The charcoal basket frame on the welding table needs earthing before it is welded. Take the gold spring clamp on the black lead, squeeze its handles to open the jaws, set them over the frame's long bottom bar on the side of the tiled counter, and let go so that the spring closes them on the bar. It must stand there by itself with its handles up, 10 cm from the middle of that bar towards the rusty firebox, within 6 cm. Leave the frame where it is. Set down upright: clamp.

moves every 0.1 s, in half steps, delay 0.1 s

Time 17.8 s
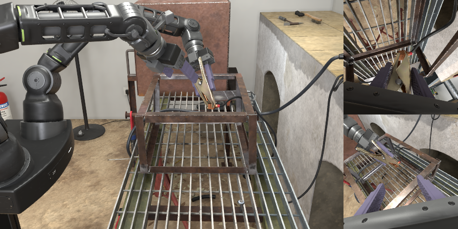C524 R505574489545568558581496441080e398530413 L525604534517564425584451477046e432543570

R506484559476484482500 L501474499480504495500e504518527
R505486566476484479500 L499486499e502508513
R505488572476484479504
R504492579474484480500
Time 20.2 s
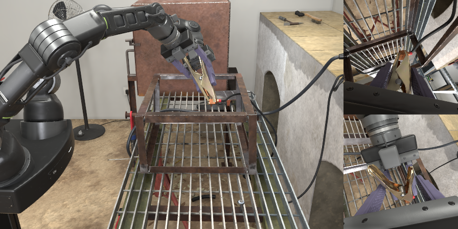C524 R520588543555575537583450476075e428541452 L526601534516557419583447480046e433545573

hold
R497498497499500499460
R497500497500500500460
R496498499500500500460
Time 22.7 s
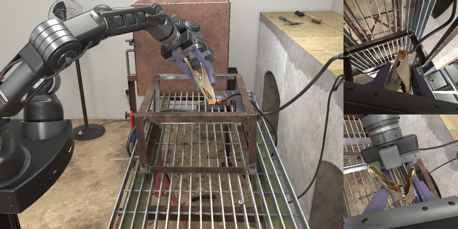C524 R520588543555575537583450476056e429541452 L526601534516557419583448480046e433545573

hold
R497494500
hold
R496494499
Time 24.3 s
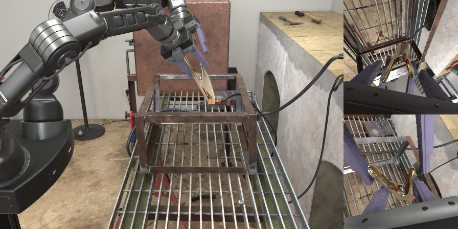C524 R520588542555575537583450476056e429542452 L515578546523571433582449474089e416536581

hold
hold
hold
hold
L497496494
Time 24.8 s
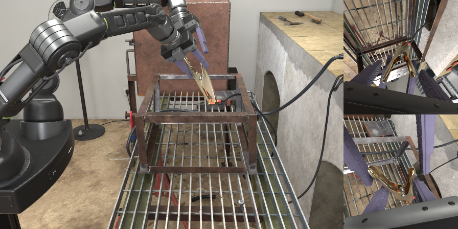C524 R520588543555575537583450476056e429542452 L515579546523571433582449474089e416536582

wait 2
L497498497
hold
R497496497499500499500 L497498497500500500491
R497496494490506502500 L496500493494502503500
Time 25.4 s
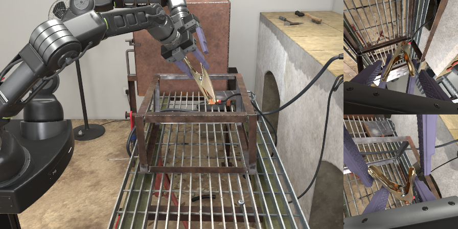C524 R520588543555575537583450476056e429542452 L515578546523571433582449474089e416535581

R497498492483510503500 L494502489490502504500
R497498494487508502500 L496502493492502503500
hold
R497494497499500499500 L496498496
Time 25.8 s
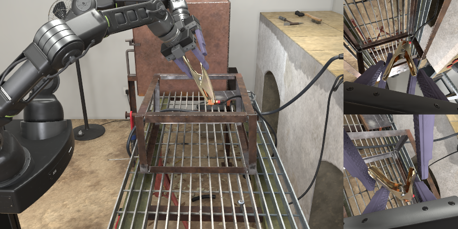C524 R520589542555579527583451476056e429543458 L515579545520568429583450476080e417537582

R497494497 L497498497500500500460
hold
hold
hold
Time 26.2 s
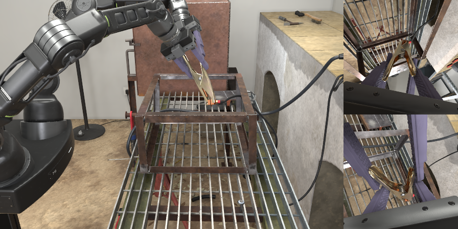C524 R520588542555579527584451476053e429543458 L515579545520567429583450476061e417537582

R499494496500500497490
R499494496500500497490
R500496497500500497490
R500496497500500497490
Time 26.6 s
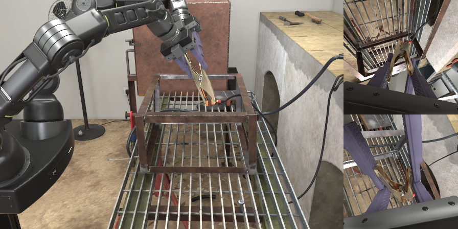C524 R520588542555579527584450476048e429542458 L515579544520567429583450476051e417537582

hold
R499496496499502499490
R499496496500502500490
R500496497501500499490
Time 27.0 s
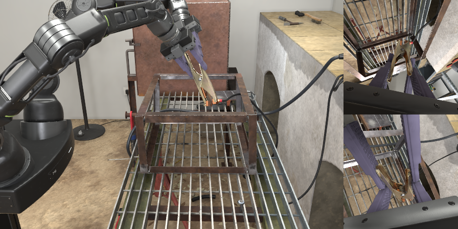C524 R520588542555579526583450476046e429542458 L515579544520567429583450476047e417537582

L496498499500500500490
hold
hold
L496498499501500501490
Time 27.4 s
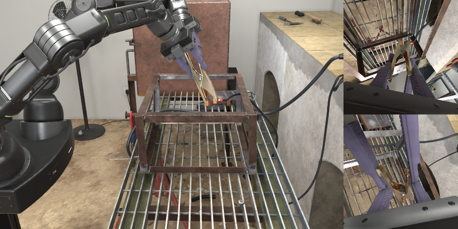C524 R520588542555579527583450476044e429542458 L515579544520567429583450476046e417537582

L496498499501500501490
hold
R503498497501498499500 L499502499501498499500
R514506506507492496500 L510510504507492496500
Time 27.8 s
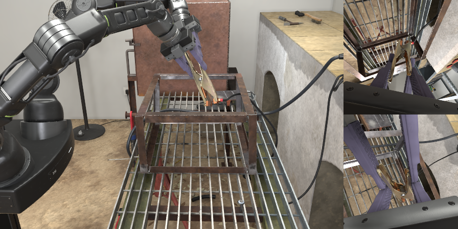C524 R520589542555579528583450477044e429543458 L515579545521568429583450477044e417537582

R527514512513486493500 L518518510513486493500
R531518517514484491500 L524522510514482491500
R533520515515484490500 L524524510514482491504
R534524517515484493500 L527528510515484493500
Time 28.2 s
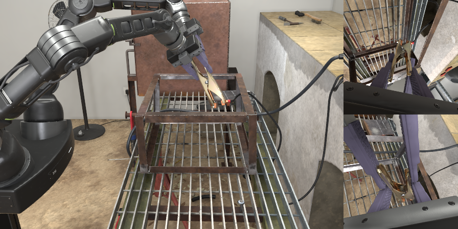C524 R526593546555572542583447482044e433547453 L521584547533573440583447482044e414534581

R534526517515484493500 L527530510515484493500
R536530515514484491500 L528534508514484491500
R534532514513486493500 L528536508514484491490
R534536514513486493500 L528540508513486493500
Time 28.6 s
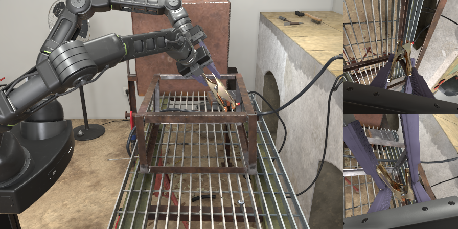C524 R534601549553564556582444487044e439556450 L528592549544576452582445486045e414533579

R535540512513488493500 L530544507511486494500
R534544511511488494500 L530548507511488494500
R531544511510490496500 L527550507510490496500
R527544510508492497500 L523548505507492496500
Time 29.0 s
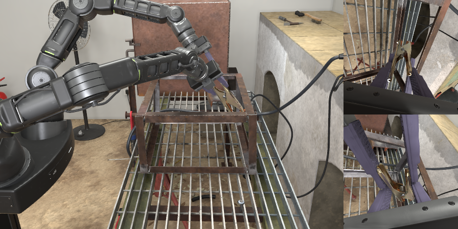C524 R541610552550558565581442490044e444566450 L535601550550578462581443489044e416534578

R523542508507494499500 L517546505506494497504
R518538504 L513540504504496499500
R514534503504500499500 L511536503
R511530503503500500500 L509534503501498499500
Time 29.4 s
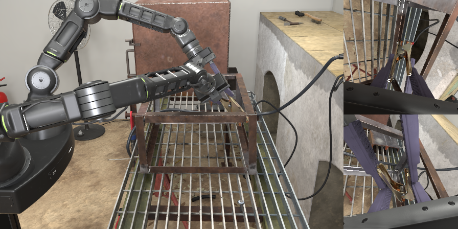C524 R546621554547555569581442491044e448579453 L540612552552579467581442490044e422538578

R510524501 L506528503501498499500
R504510499 L500514500
R501500499
L494498497500500500490
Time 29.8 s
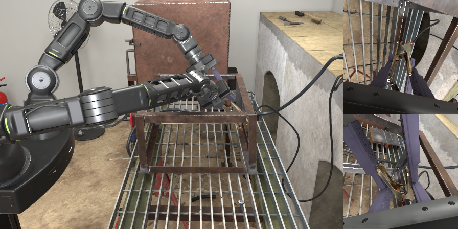C524 R547624554547555569581441492044e448583455 L541616552553579468581442491045e423539578

hold
hold
R500494497
hold
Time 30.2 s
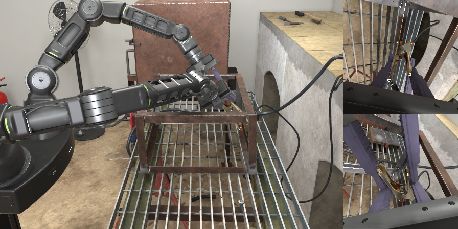C524 R547625554547555569581442492044e448583455 L541616552553579468581442491044e423539578

L494498497500500500504
hold
hold
hold
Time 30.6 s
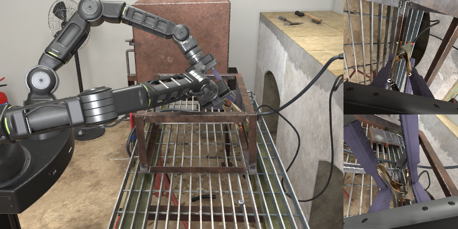C524 R547625554547555569581442492044e448583455 L541616552553579468581442491044e423539578

R500498506503500500500 L496502504503500500500
R502504513504500501500 L497506511504500501500
R502510513 L497514511503500503500
R501516507503500503500 L499518507503500503490
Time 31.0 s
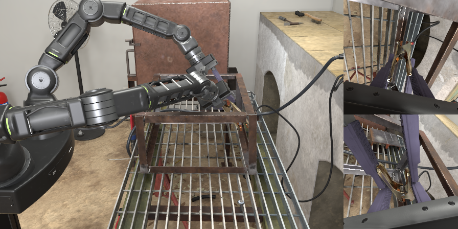C524 R548626556546554570581442491044e448584457 L541617554552579469581443491045e424539578

R501518504 L497522503
R501518499 L497520500501500501500
R499510499 L496512499
hold
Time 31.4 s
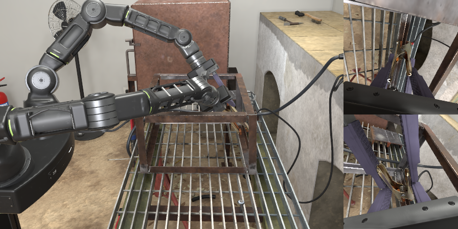C524 R548630557545554571582443491044e448588460 L542622555551580470582444490044e426541578

R499498499501500501500
hold
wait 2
R500498497501502501538 L496502499500500500540
L496502499500500500540
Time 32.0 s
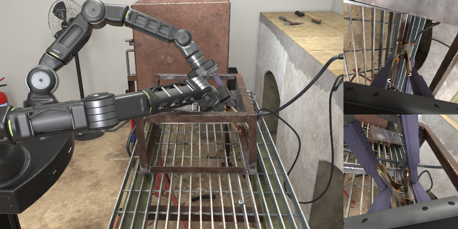C524 R548630558545554571582443491044e448588460 L542622555552580470582444490044e426541578

L494502497500500503540
R499498496501500501500 L494502497500500503540
L494500497500500500540
L496496499500500500521
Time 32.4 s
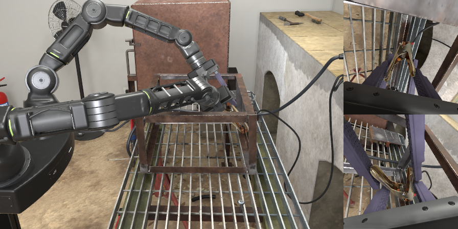C524 R549630557546554571582443490058e448588460 L542622555551581470583444490067e426542578

R494498500
hold
hold
hold
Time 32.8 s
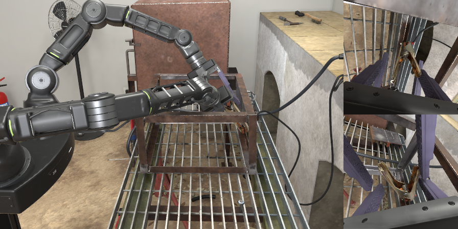C524 R549631557545554571582444491082e448589460 L542622555551581470583444491088e426541578

R490488490 L490488502
R479470476 L477468509
R470456465 L468452513
R464452468e497458441 L465446513
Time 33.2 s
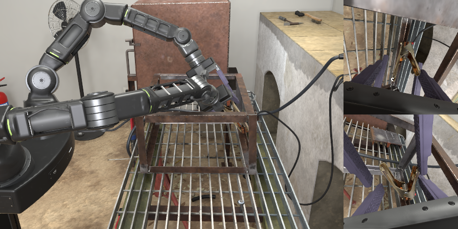C524 R546627554546554571582444490082e448582451 L539618557551581470583444491088e422538579

R463450481e492464453 L466446512
R467446490e490458473 L469448512
R472442495e489460483 L468450510
R473440496 L468450510
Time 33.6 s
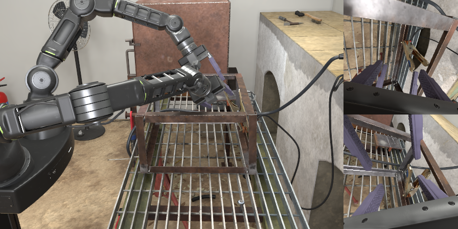C524 R539616551546554571582444490082e446572444 L532607560551581470582444491088e413533579

R473440496 L469448509
R473440496 L468448507
R474440495 L466448506
R474440495 L466448506
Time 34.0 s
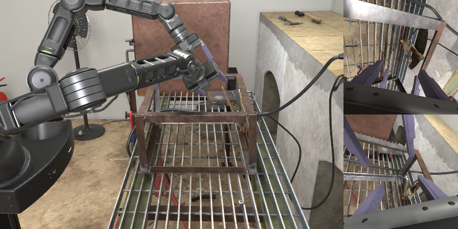C524 R534604550545554571582444490082e444566442 L526597562551581470582444491088e408529578

R474440495 L475460503
R474442495 L489480500
R482454496
hold
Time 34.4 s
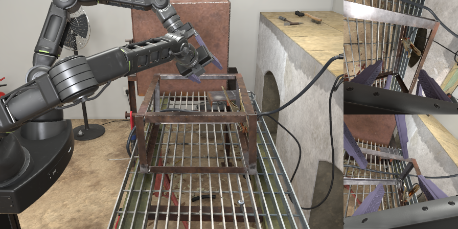C524 R529592549545554571582444490082e440558440 L521590563551581470582444491088e402527577

R496494499
hold
L496498499
hold
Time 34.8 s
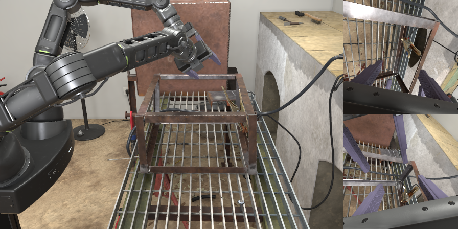C524 R528589549545554571582444491082e439557439 L522590563551581470583444490088e402527577

hold
hold
hold
hold
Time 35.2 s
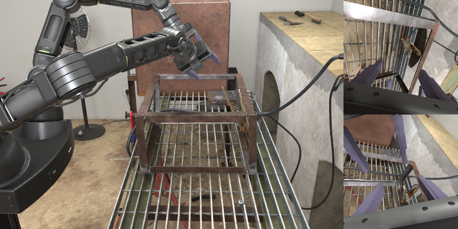C524 R528589549545554571582444491082e439557439 L521590563551581470583444490088e402527577

hold
hold
hold
hold
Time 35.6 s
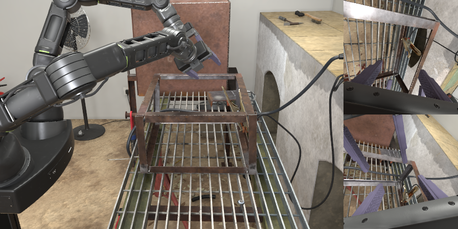C524 R528589549545554571582444491082e439557439 L521590563551581470583444490088e402527577

done
